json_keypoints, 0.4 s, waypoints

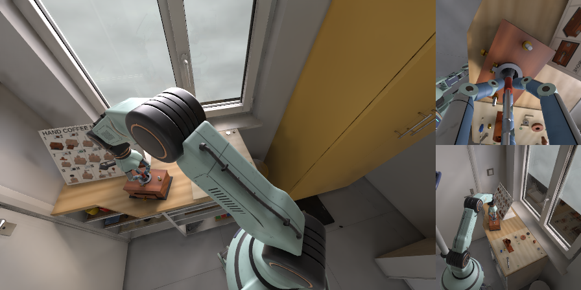R 494 317 147, -2 -4 -100, 82 -57 1, 17, tips 0 -16 146, 14 8 146, -15 8 146. Base. Camera 37 173 733, 57 -31 -76, -48 -88 0
{"arm": {"points": [496.4, 322.1, 267.3, 478.9, 327.7, 147.3, 509.1, 307.0, 147.5], "thumb": [0.0, -16.1, 146.5], "index": [14.1, 7.7, 145.9], "middle": [-14.8, 7.5, 146.2]}, "base": [0.0, 0.0, 0.000]}

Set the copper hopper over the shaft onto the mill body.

{"arm": {"points": [496.3, 322.1, 273.3, 473.6, 331.4, 153.2, 514.4, 303.4, 153.5], "thumb": [0.0, -25.9, 146.4], "index": [21.9, 12.7, 145.9], "middle": [-22.5, 13.0, 146.2]}, "base": [-0.2, 0.1, 0.000]}
